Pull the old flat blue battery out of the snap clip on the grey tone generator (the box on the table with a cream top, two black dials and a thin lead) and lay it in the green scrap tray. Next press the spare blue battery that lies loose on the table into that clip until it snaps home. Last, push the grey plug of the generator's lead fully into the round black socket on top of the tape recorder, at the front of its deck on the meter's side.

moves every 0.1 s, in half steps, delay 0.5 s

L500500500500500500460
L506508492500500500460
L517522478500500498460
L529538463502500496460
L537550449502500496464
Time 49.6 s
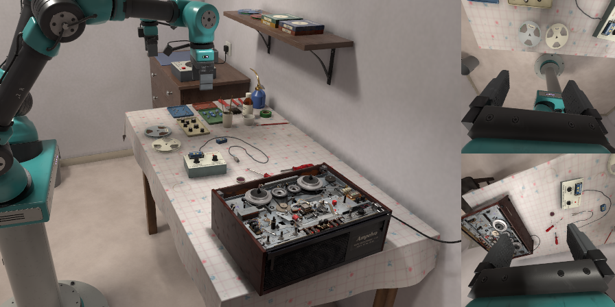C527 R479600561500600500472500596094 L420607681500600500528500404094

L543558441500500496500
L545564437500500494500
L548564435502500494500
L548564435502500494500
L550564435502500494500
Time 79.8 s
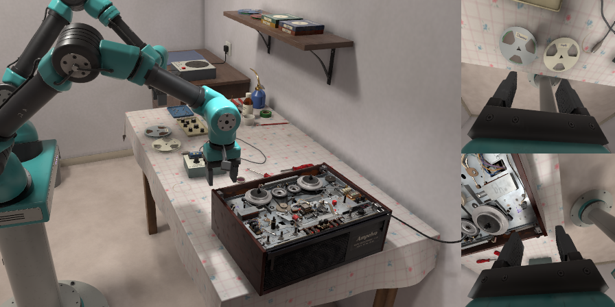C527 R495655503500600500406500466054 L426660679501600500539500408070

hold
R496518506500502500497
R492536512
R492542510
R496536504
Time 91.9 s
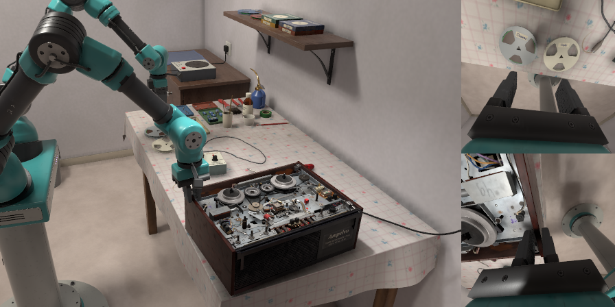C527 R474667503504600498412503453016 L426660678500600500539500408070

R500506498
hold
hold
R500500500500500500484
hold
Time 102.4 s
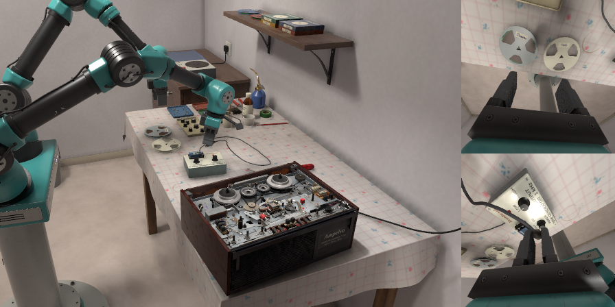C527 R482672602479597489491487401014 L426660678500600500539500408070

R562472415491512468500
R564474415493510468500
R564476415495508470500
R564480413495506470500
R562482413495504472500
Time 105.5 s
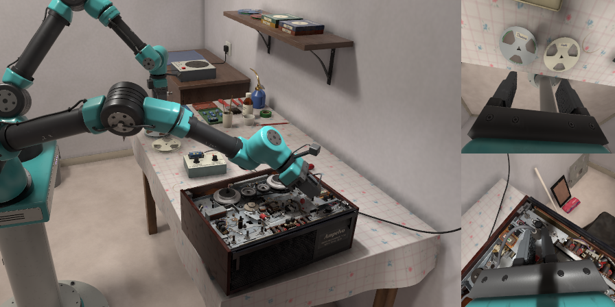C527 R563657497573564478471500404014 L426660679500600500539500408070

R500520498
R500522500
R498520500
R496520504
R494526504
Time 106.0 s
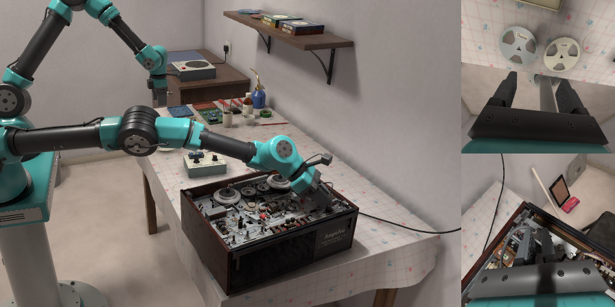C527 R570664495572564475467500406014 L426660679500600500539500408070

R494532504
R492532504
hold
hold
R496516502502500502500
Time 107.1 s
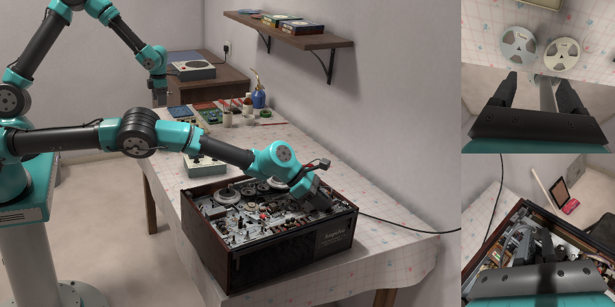C527 R571667495574562474467500406014 L425660679500600500539500408070

R474470501
R458450507502504502500
R450448517506504504500
R435446523514508510500 L500500500
R420452520520514514473
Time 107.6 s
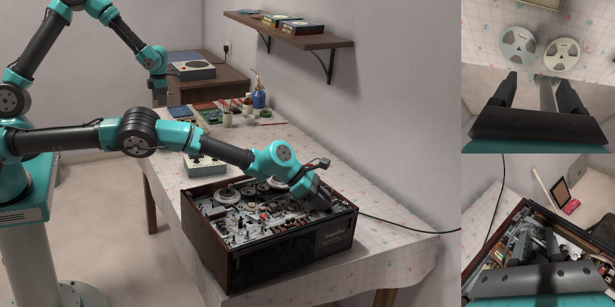C527 R571667496574562475468501405026 L426660679500600500539500408070

R404462512524518519500
R396480504524520521500 L500500500
R392494496524520521500
R392506490522518521500
R388508487522518521500
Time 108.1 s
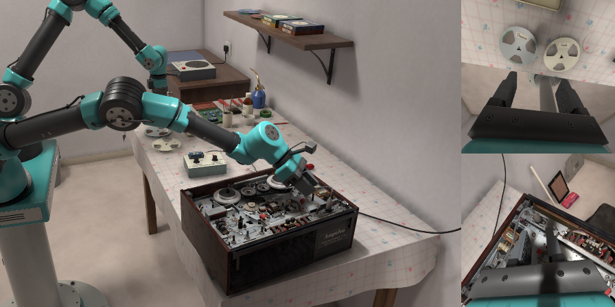C527 R557654499570567475462506408027 L426660679500600500539500408070

R390510489524518521500
R390510487524520521500
R390510487522520521500
R392508490522518519500
R394508490522518519500
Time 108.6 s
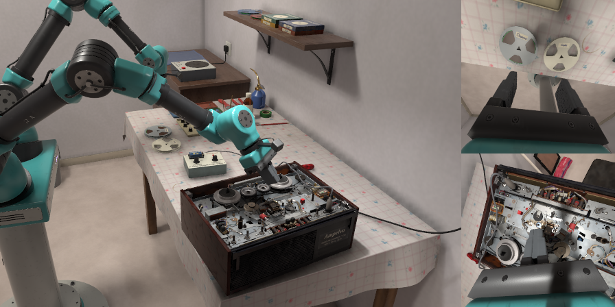C527 R529651499554582480445516418000 L426660679500600500539500408070

R394508488522518521500
R392508488522518521500
R392506490522518521500
R394512492522518521500
R416534494520516516500
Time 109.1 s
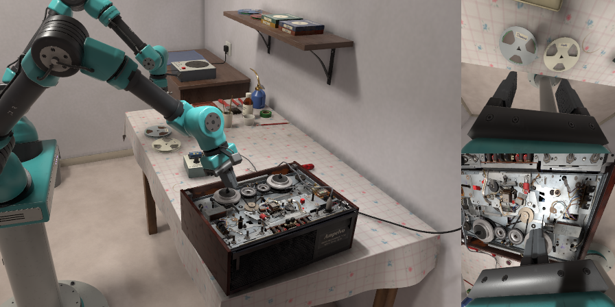C527 R500653496537593490429521432000 L426660679500600500539500408070

R444558497514512512500
R474572501508506508500
R498568506
R514552508
R518532508
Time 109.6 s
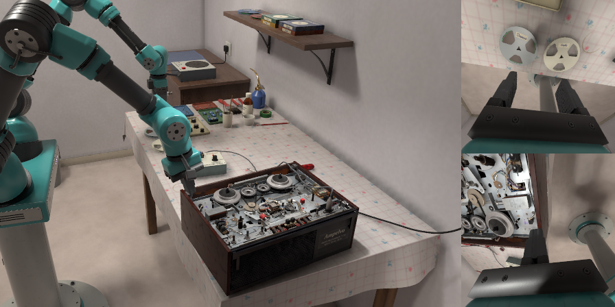C527 R472655493520598504416519449000 L426660679500600500539500408070

R512516506
hold
hold
hold
R506500500
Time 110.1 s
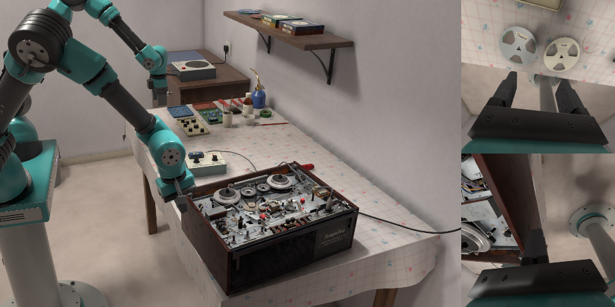C527 R468672494515598509413517454000 L426660679500600500539500408070

R514498502
R516498502
R514498502
R516498502
R520498502 L500500500
R524498501
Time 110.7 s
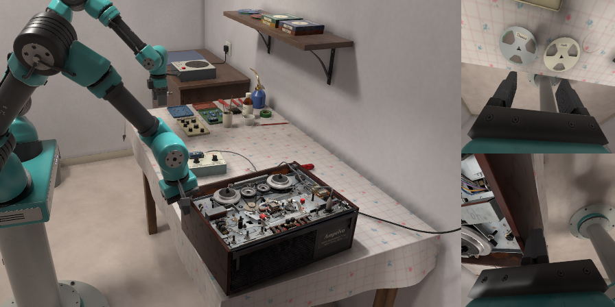C527 R470673495515598508413517454000 L426660679500600500539500408070

R528498501
R532498501
R538498503
R542498503
R546498503
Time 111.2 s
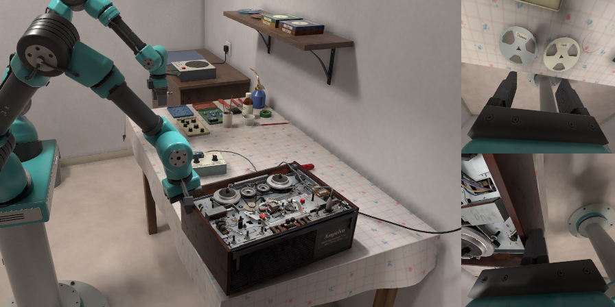C527 R471672495513599508413515454000 L426660678500600500539500408070

R550496503
R552498503
R502502500500500500510
R502502500500500500505
hold
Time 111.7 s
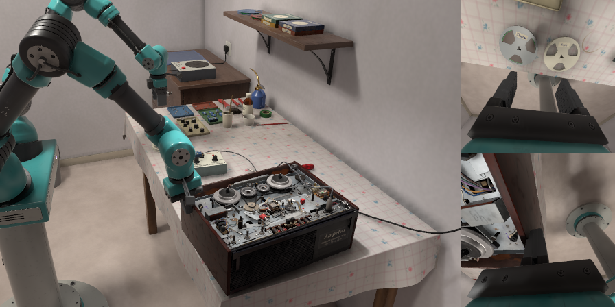C527 R471672495510599507412512453000 L425660678501600500539500408070

R506502504 L500500500
R504502504
hold
R502500502
R500500500
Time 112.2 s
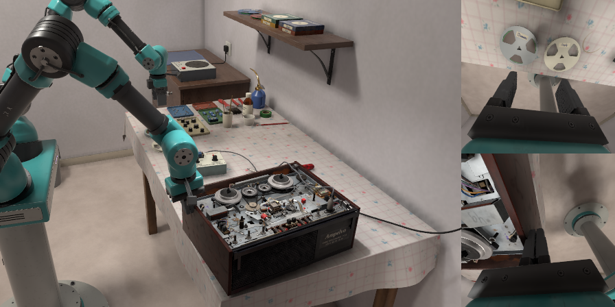C527 R472672495507600506412509453000 L425660679500600500539500408070

L500500500500500500460
R498500494502500496500 L504502482500504498460
R496500488502500494500 L507504458500510496460
R494500482502500494500 L512504432502518494460
R496500480502500494500 L516504414502524494460
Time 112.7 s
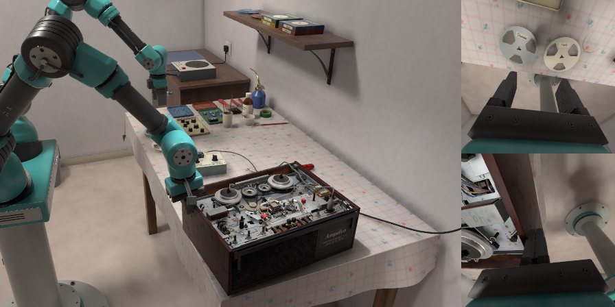C527 R472672495508599506412510454000 L425660679500600500539500408070

R497500474502500492500 L518504400500528492460
R499500470502500492500 L516506396500530492500
R505500464502500494500 L516506394502530492500
R511500462 L518508394500528492500
R515500460500500498500 L518506392500528492500
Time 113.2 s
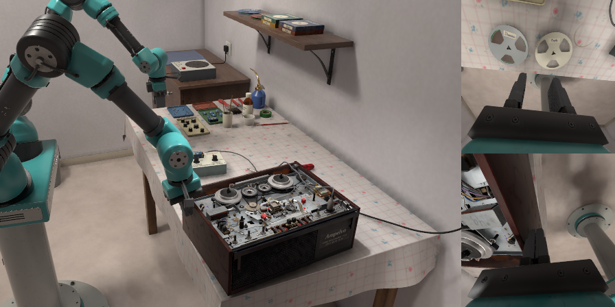C527 R471672492512599508413515454000 L427661668504600501529499404036

R519502462 L516506394500530492500
R521502460 L516506396500530490500
R521500460 L518506394500528490500
R519498460 L518506392500528492500
R519500460 L518506392500530492500
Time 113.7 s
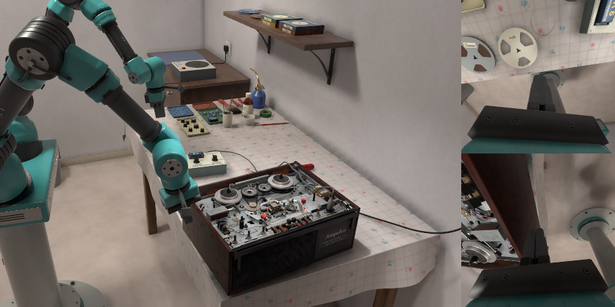C527 R472672483517598510414520454000 L432663639511599500503499400000

R521502462 L516506394502530492500
R521502462 L516506394500530492500
R521500460 L516506394500530492500
R521500460 L518504394500528490500
R521502460 L518506392500528490500
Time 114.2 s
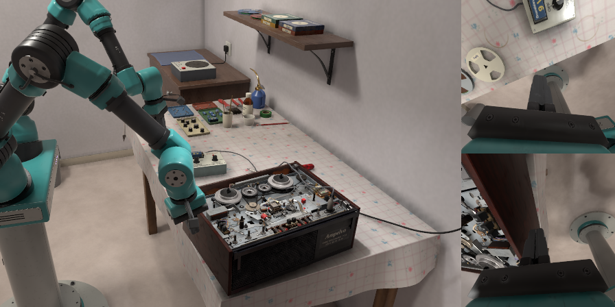C527 R478672472518598510414520454000 L436664610518598497475502403000

R521500464 L518506392500530492500
R521500468 L516506394500530492500
R521500472 L516504392500530490500
R520500480 L516504394502528490500
R520500486 L518506392502528492500
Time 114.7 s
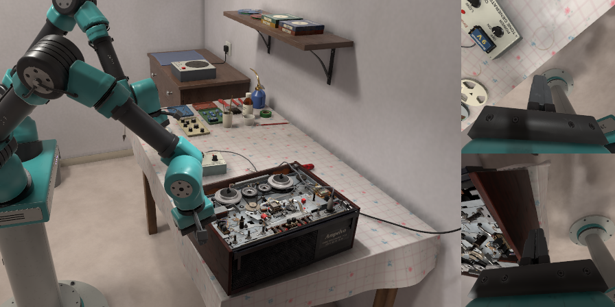C527 R483673461518598510414520454000 L441666581525597492450506414000

R518500490 L518506392500530492500
R516498492 L516506392500530492500
R514500494 L520506392500526492500
R512500496 L526506397500524492500
L538508403500518494500
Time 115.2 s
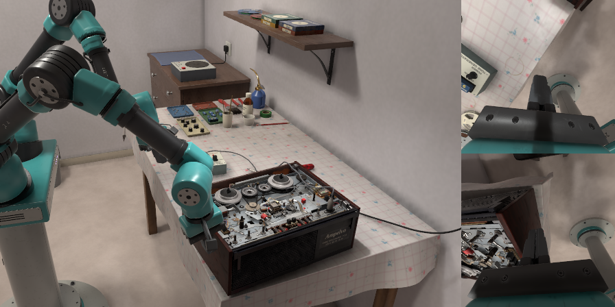C527 R489673454518598510414520454000 L445667552529595486429512431000

R502500500 L546512411500512496500
L550514423
L549512437
L539508453
L529506465
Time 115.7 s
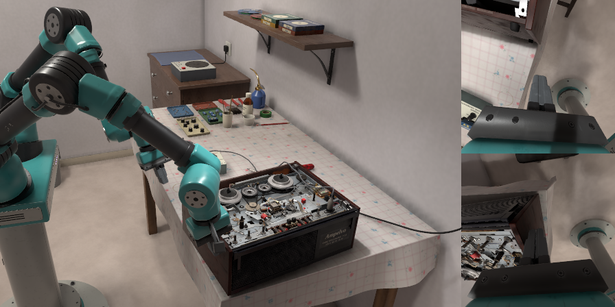C527 R493673453518598510414520454000 L451669523532593479415518450000

L518504480
hold
hold
hold
R504498502 L508498504500502500500
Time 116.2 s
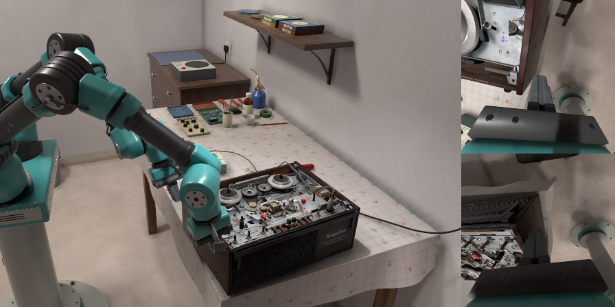C527 R493673453518598510414520454000 L463672505532592478413519454000

R506498504498500502500 L514496506
R510500504 L516498504
R512500502 L516500502
R516500500 L522500503
R522500501 L528500503
R528500499500498498500 L534500501
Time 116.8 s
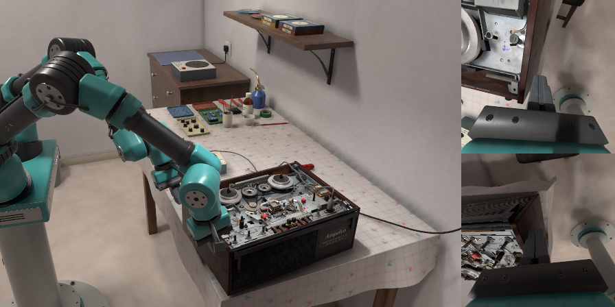C527 R493672453518598510414520454000 L465673504532592478413519454000

R532502501 L536500501500500494500
R534502501500498496500 L538500501
R538502503500496494500 L540500501498502494500
R540502503 L542500501
R542502505500496492500 L542500501498502492500
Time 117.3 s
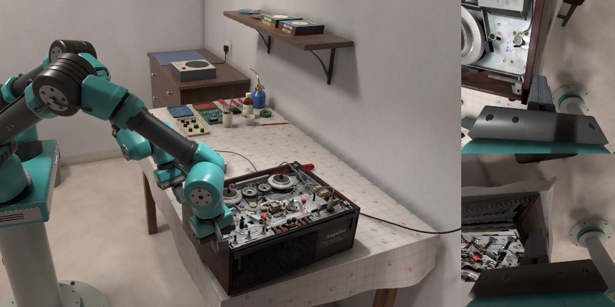C527 R494672453516598509413518454000 L466672504530593479413517453000

R544504507502494492500 L542500503
R546504507 L542500505500502492500
R546504509 L544500507
R500502502500500500500 L500502502500500500510
R500502500 L498502502500500502505
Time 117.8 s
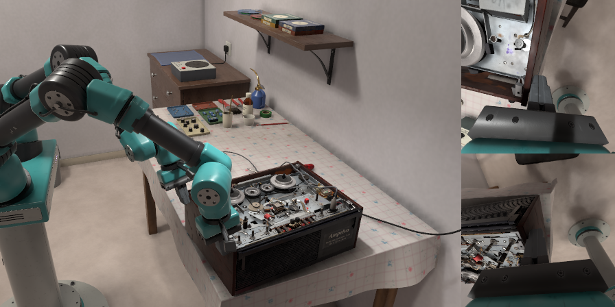C527 R497672452513599508413516453000 L469672503530593479414517451000

hold
R510504500 L506502504502502498500
R510504500500500496500
R510504500
R514502500500500492500 L506502504500502496500
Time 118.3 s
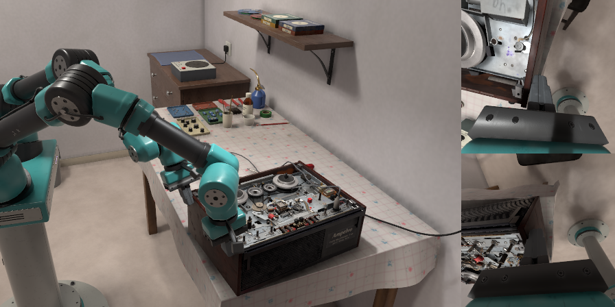C527 R500672451511599509413514452000 L471672502530593479415516449000

R518502500500500490500 L508502504500504494500
R522502501500500488500 L510502504500506494500
R528502499498500488500 L512502502
R532502499498498490500 L516502502500502496500
R534502501 L518502502
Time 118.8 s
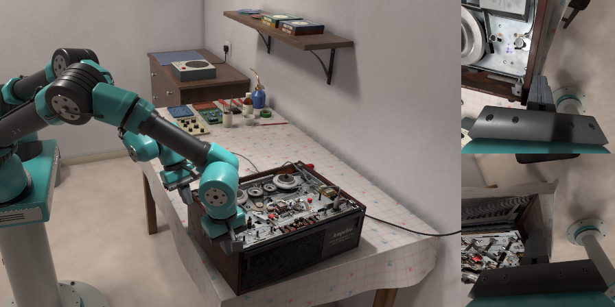C527 R500671452511599509413514452000 L471672502530593480415516449000

R534502503 L520502502
R536502505 L522502505502500498500
R538502505500498492500 L524502505502498496500
R538502507 L526502505
R540502509 L528500505500500496500
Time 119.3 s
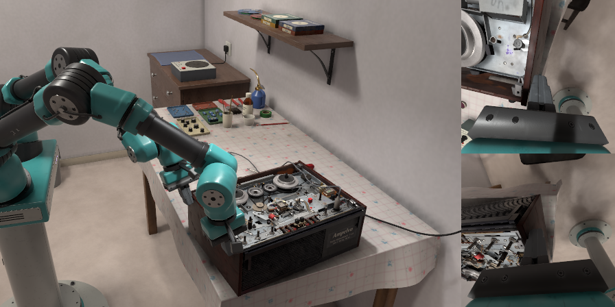C527 R501671451515598510414518452000 L471672502532592479414518452000

R542502509500498490500 L528502507500500496500
R542502511500498490500 L530502507
R544500511 L530502507
R544500513500498490500 L530502509502500494500
R544502513 L532500509500498496500
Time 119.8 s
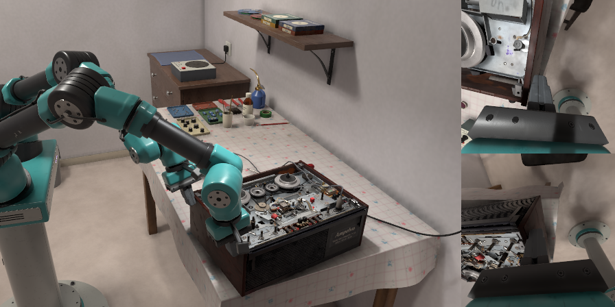C527 R504671451514599510415517451000 L473672501532593480415518451000

R544500515502498490500 L532502509
R502502500500500500500 L502502500500500500500
hold
R502502504 L500502504
hold
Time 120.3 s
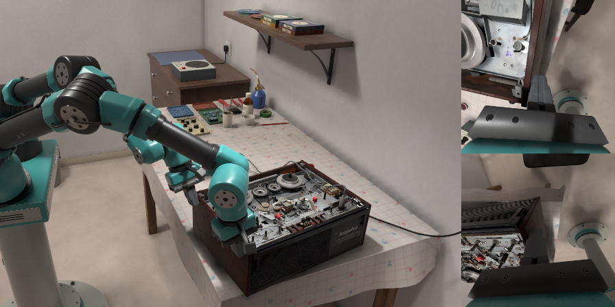C527 R507671450513599509415516449000 L475672500532593480416518450000

R504502506 L504502504
hold
R508502504502498496500
R510502506 L508502504500500498500
R514502504502498494500 L510502504500500496500
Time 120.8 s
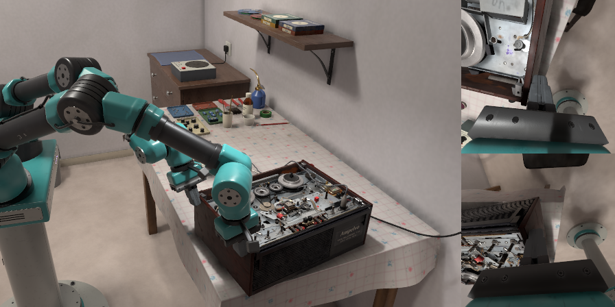C527 R508671450512599508415515449000 L476672501531593480416517448000

R518502504504498492500 L512502506
R522502505 L516502506500502496500
R524502505 L518502504
R528502503 L522500505
R528500505 L522500505500500496500
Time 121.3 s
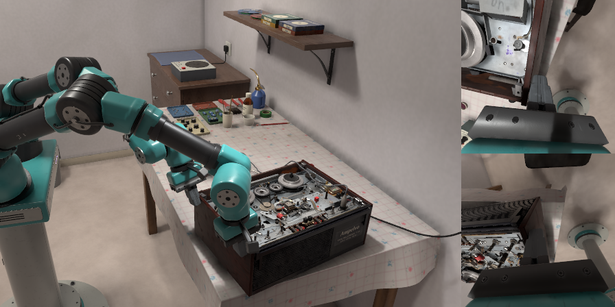C527 R508671450514599509416516449000 L476672501532593480416517448000

R528500507 L524500507
R528502509 L524500507
R528500509 L524500509
R528500509 L524500509
R528500509502498492500 L526500509502500496500
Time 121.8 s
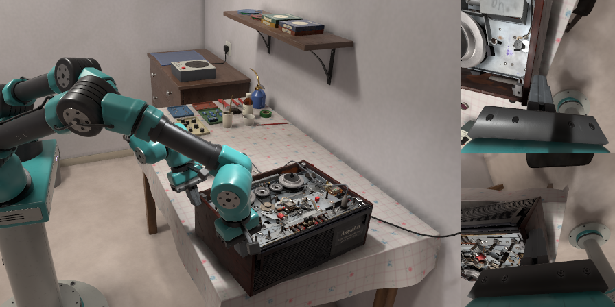C527 R509671450514598510416518449000 L477672500532593480416518449000

R528500511 L526500509
R526500511 L524500509
hold
hold
hold
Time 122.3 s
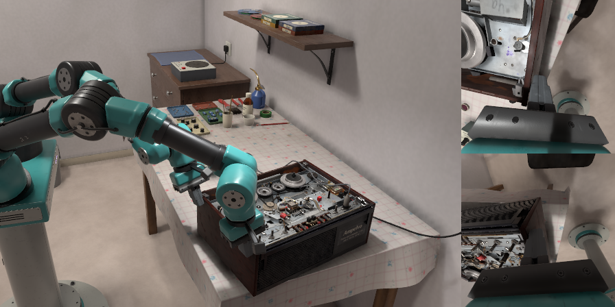C527 R511671450514599510416517448000 L479672500532593480416518448000

R502500500 L498498498
R486496490500498494540 L480494488500502496540
R468486481500498496540 L456482485500500496540
R455474471500500498540 L440470491500500498540
R451452467500500498539 L430448504500500498538
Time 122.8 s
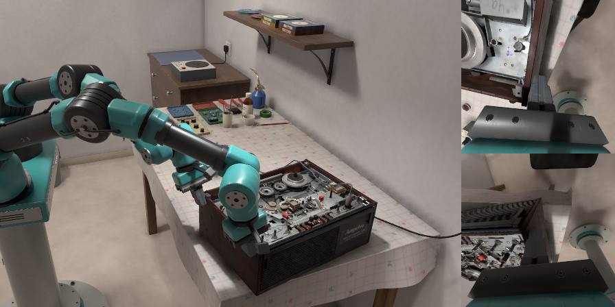C527 R513671450515598511417518448000 L480671500532593481417518447000

R453434469 L428438518
R457432473 L430434520
R463442477 L440444521
R472454481 L454456517500502502500
R482468488 L468470511
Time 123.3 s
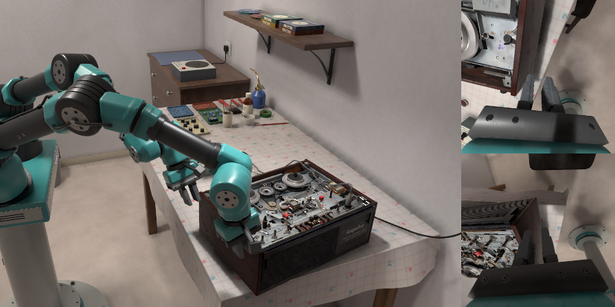C527 R508668447517598511417520447019 L472668499534592480417519447021

R490486496 L484486506
R496494498
hold
hold
hold
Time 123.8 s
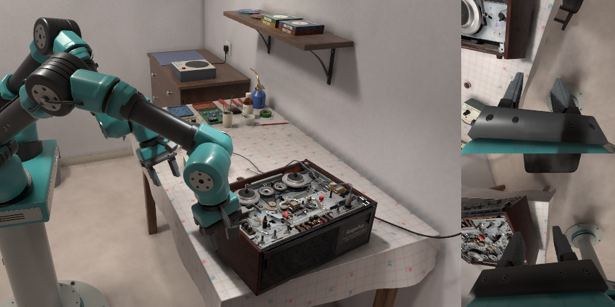C527 R497652439518598511418521447049 L455652503534592480417519448050

hold
hold
hold
hold
hold
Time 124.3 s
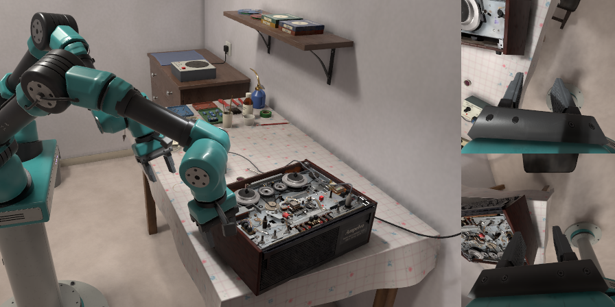C527 R495650438517598511418520447049 L453651504533592480417519448050

hold
hold
hold
hold
hold
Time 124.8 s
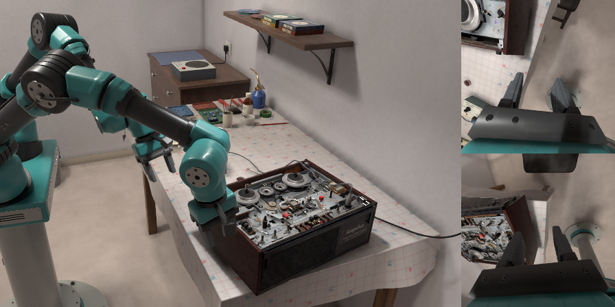C527 R495650438517598511418520447049 L453651504533592480417519448050

done
